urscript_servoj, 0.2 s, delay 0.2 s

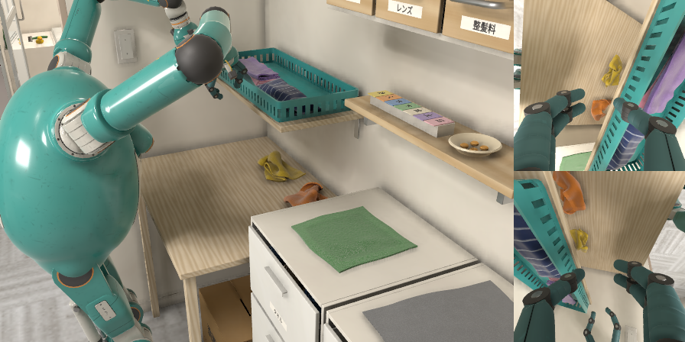R joints 126 71 -86 115 118 -60 -112, 409 -51 430, 25 45 -86, -96 1 -28, 41, tips 0 -30 146, 12 28 147, -12 29 147. L joints 150 79 -117 118 -68 73 73, 419 217 425, 35 1 -94, 91 24 34, 40, tips 0 29 145, 12 -28 146, -12 -28 147. Torso joints 483. Base. Camera -68 -1414 868, 34 83 -43, 92 -39 -3
servoj([2.1954, 1.2328, -1.5036, 2.0144, 2.0640, -1.0409, -1.9606]) # right
rq_move(172) # right
set_thumb([0.000, -0.030, 0.146]) # right
set_index([0.012, 0.028, 0.147]) # right
set_middle([-0.012, 0.029, 0.147]) # right
servoj([2.6196, 1.3703, -2.0338, 2.0542, -1.1790, 1.2775, 1.2700]) # left
rq_move(174) # left
set_thumb([0.000, 0.029, 0.145]) # left
set_index([0.012, -0.028, 0.146]) # left
set_middle([-0.012, -0.028, 0.147]) # left
set_torso([0.483])
set_base([0.000, 0.000, 0.0000])

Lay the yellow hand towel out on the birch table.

servoj([2.0902, 1.3007, -1.5439, 2.1024, 2.0556, -0.9364, -2.0037]) # right
rq_move(167) # right
set_thumb([0.000, -0.031, 0.146]) # right
set_index([0.012, 0.030, 0.147]) # right
servoj([2.5193, 1.3695, -2.0979, 2.1992, -1.3188, 1.1448, 1.4528]) # left
rq_move(171) # left
set_thumb([0.000, 0.030, 0.145]) # left
set_index([0.012, -0.029, 0.146]) # left
set_torso([0.484])
